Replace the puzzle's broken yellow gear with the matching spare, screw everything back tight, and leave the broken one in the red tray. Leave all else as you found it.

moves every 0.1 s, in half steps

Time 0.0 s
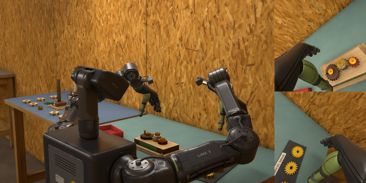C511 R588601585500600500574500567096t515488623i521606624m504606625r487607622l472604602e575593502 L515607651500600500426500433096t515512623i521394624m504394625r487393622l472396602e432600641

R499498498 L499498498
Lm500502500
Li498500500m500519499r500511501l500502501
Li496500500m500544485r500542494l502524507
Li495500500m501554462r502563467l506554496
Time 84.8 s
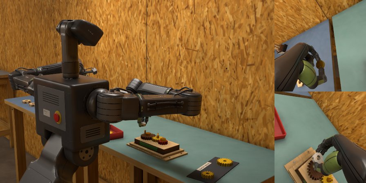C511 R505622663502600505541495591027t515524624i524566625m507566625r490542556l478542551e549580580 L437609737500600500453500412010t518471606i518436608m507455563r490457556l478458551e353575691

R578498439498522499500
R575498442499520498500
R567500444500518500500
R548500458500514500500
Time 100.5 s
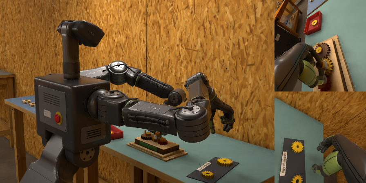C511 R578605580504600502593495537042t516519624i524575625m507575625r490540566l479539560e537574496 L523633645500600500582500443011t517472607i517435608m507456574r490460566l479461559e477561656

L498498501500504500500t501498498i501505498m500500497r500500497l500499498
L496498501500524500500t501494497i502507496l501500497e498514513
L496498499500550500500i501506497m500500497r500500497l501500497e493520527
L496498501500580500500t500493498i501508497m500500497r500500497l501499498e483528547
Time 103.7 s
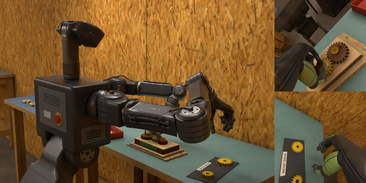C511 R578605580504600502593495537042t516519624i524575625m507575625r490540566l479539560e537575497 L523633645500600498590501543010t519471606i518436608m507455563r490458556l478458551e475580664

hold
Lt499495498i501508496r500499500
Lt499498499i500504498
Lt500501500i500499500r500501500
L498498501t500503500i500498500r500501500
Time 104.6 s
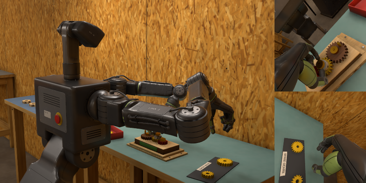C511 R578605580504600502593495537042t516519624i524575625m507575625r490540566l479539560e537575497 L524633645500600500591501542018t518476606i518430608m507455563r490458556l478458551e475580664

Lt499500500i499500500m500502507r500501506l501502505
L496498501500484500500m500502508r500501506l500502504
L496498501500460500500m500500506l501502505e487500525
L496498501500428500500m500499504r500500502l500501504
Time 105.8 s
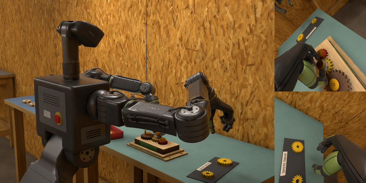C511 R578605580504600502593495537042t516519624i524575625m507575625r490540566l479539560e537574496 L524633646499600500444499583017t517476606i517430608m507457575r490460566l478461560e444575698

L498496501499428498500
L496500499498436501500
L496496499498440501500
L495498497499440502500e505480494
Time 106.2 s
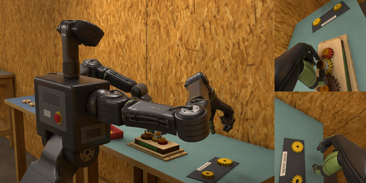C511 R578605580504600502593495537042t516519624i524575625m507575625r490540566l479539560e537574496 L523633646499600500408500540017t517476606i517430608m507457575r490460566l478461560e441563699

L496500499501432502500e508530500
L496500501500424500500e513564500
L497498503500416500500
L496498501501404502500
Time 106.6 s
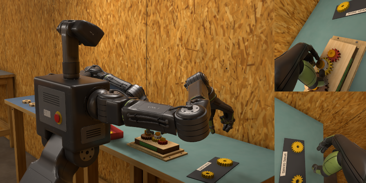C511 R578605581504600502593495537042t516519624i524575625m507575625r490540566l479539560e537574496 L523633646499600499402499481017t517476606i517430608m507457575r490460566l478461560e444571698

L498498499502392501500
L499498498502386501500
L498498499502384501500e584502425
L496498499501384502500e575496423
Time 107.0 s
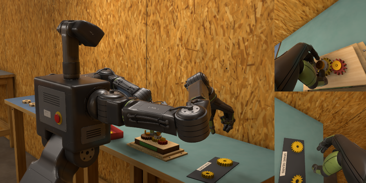C511 R578605580504600502593495537042t516519624i524575625m507575625r490540566l479539560e537574496 L523633646500600499450499413017t517476606i517430608m507457575r490460566l478461560e460573686

L496498499501386502500e565504424
L497498497501386504500
Re502500499 L497498497501384504500e550504424
L497500497501384502500e539474430
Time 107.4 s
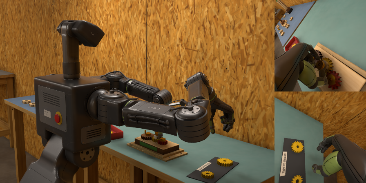C511 R578605581504600502593495537042t516519624i524575625m507575625r490540566l479539560e537574497 L523633645500600499535500406017t517476606i517430608m507457575r490460566l478461560e472575670

L498496499502396499500e534470438
L498496499500430500500e518484461
L498496501500462500500
L496498501500476500500e506500486
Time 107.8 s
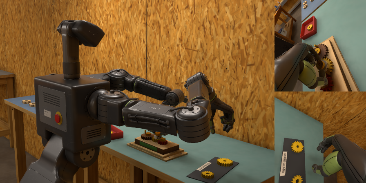C511 R578605580504600502593495537042t516519624i524575625m507575625r490540566l479539560e537574497 L523633645500600500575500433017t517476606i517430608m507457575r490460566l478461560e476571662

L495500497498480501500e508478479
L498498499500480500500e507442462
Le506448465
L499494502499496498500
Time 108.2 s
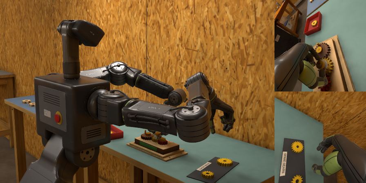C511 R578605580504600502593495537042t516519624i524575625m507575625r490540566l479539560e537574496 L523633645500600500581500442017t517476606i517430608m507457575r490460566l478461560e477562656

hold
hold
L496502501t500495500i501506500
hold
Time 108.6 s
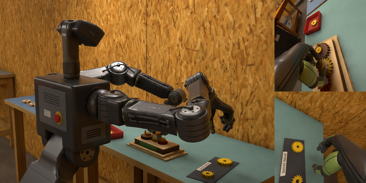C511 R578605581504600502593495537042t516519624i524575625m507575625r490540566l479539560e537574497 L523633645500600500582500442013t517473606i517434608m507457575r490460566l478461560e477562657

Li501506500
Lt500499500i500501499
Lt500500499i500503498m500500499r500500499l501500499
L496500501500504500500t500497498i501506497m500500497r500500497l501500497e502512501
L496500501500524500500t500495497i501508496e498516513
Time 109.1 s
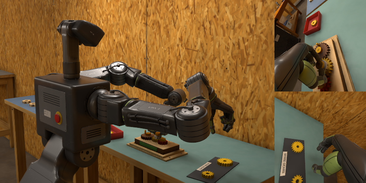C511 R578605580504600502593495537042t516519624i524575625m507575625r490540566l479539560e537574497 L523633645500600500581500441010t517472606i518436608m507456573r490460565l479461559e477563657

L496498499500550500500m500500497r500500497l501500497e492520528
L494498502500580500500t500493498i501509497m500500497r500500497l501500497e485532546
L494498502500602500500m500500497e475546562
L497498503499612498500m500500497r500500497l500500498e468540566
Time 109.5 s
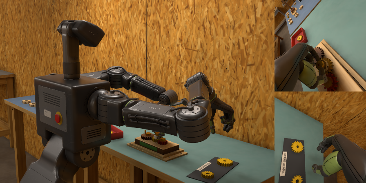C511 R578605580504600502593495537042t516519624i524575625m507575625r490540566l479539560e537574497 L523633646499600500537500407010t518471606i518436608m507456569r490460561l479461555e473569667

L497498503499614498500i502509496m500500497l500500498
L497498503501614498500m500500497r500499497l500500498
L496500501499614498500e443490569
L496500501500614500500m500500497r500499498l500499499
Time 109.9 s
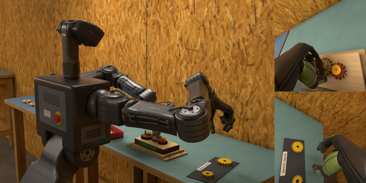C511 R578605580504600502593495537042t516519624i524575625m507575625r490540566l479539560e537574496 L523633646500600500452500412010t518471607i518436608m507456566r490459558l479461553e463569683

L496498501499614498500
L496498501499614498500
L496498501499612498500m500499499r499499499l500499499e428492551
L498498501498598499500
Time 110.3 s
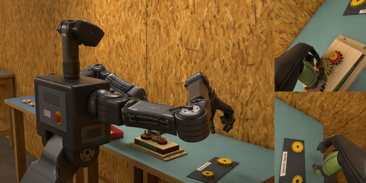C511 R578605581504600502593495537042t516519624i524575625m507575625r490540566l479539560e537574496 L523633646499600500402500479010t518471607i518436608m507456563r490459557l478459552e447568696

L498498501498582499500
L498498501499574498500r500498499l500499499
L499498502499568498500
L499498502498566499500
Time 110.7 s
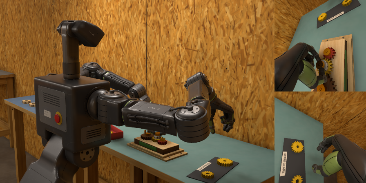C511 R578605580504600502593495537042t516519624i524575625m507575625r490540566l479539560e537574496 L523633646499600501407499537010t518471607i518436609m507455563r490457556l478458551e441568700

L499498502498564499500
L501498502499568498500e508574498
L501498502500576500500e525594484
L498498501498582501500
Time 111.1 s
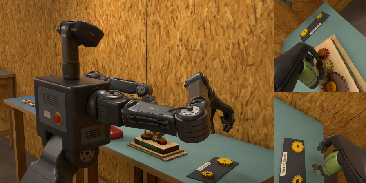C511 R578605580504600502593495537042t516519624i524575625m507575625r490540566l479539560e537574496 L524633646500600501439499579010t518471607i518436609m507455563r490457556l478458550e443581699

L498500501498594501500
L498500499499606498500
L498500499499612498500
L498500499500616500500e591488412
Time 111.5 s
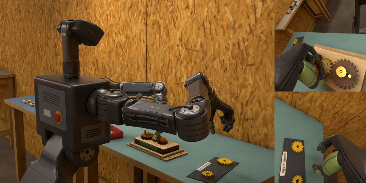C511 R578605580504600502593495537042t516519624i524575625m507575625r490540566l479539560e537574496 L524633646500600500500500600010t518471607i518436609m507455563r490457556l478458550e457586687

L497502497502616499500e588466405
L497500497501614498500
L498500499500598500500e557478410
L498500499502574499500
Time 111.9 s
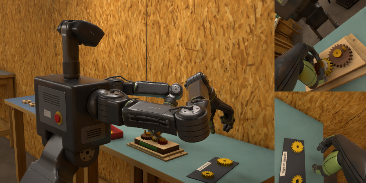C511 R578605580504600502593495537042t516519624i524575625m507575625r490540566l479539560e537574496 L523633645500600499576500565010t518471606i518436608m507455563r490457556l478458550e473581668

L498500499502544499500
hold
hold
L496500501502500499500t499494497i501508496
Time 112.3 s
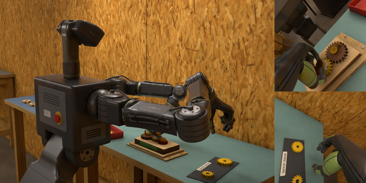C511 R578605580504600502593495537042t516519624i524575625m507575625r490540566l479539560e537574497 L523633645500600499591501542010t518471606i518436608m507455563r490457556l478458550e475580664

Lt500497499i501504499
Lt500501500i500499500
Lt500503500i500498500
Lt500505501i500496499
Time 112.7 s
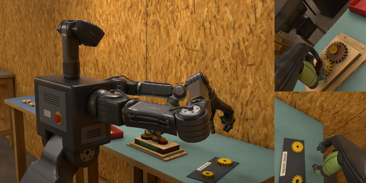C511 R578605580504600502593495537042t516519624i524575625m507575625r490540566l479539560e537574496 L523633645500600499591500542013t518473606i518434609m507455563r490457556l478458550e475580664

Lt500505501i500496500
Lt499502500i499496500m500500501r500501501l500500501
Li499498500m500501505r500502504l500502504
Lm500502507r500501503l501503504
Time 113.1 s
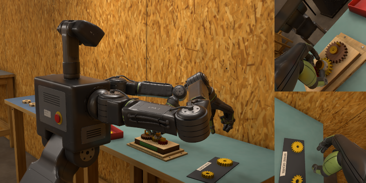C511 R578605580504600502593495537042t516519624i524575625m507575625r490540566l479539560e537574496 L523634645500600500591500542018t517476607i517430608m507456566r490458558l478459553e475580664

L498496499500484500500m500501507r500502506l501501503
L498496501500458500500m499500506r500501504l501500502
L497498503500428500500r500500504l500500502e472506552
L497498503500402500500r500500503
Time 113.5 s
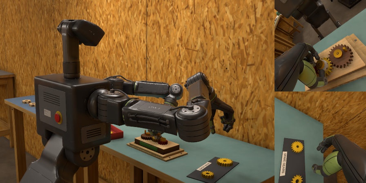C511 R578605580504600502593495537042t516519624i524575625m507575625r490540566l479539560e537574496 L524633645500600500566500575017t517476607i517430608m506457573r490459563l478460556e472581671

L497496503500390500500m500500501l500500502e430506594
L497496503498386501500r500500502
L496496501498386501500l501500502
L496494501500384500500r500500501e415490571
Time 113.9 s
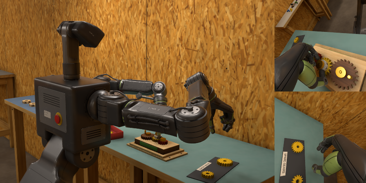C511 R578605581504600502593495537042t516519624i524575625m507575625r490540566l479539560e537575497 L524634646499600501486499599017t517476607i517430608m506457574r490459566l479460558e455582690

L496496501499396498500e425468556
L498496501497412497500l500500501e447452539
L496498499498420499500
L496494501500428500500
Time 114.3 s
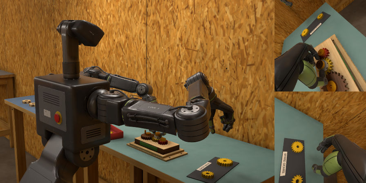C511 R578605580504600502593495537042t516519624i524575625m507575625r490540566l479539560e537574496 L524633646500600500428500569017t517476607i517430608m506457574r490459566l478460559e442573699

L496498499498436501500
L496498499498438501500
L494498500501438502500e501488498
L496498499501432502500e505542503
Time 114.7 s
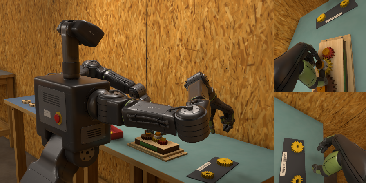C511 R578605580504600502593495537042t516519624i524575625m507575625r490540566l479539560e537574496 L523633646499600500404499528017t517476607i517430608m506457574r490459566l478460559e441565699

L498500501500422500500e513570500
L499498502500414500500
L498498501501400502500
L498498499502390501500
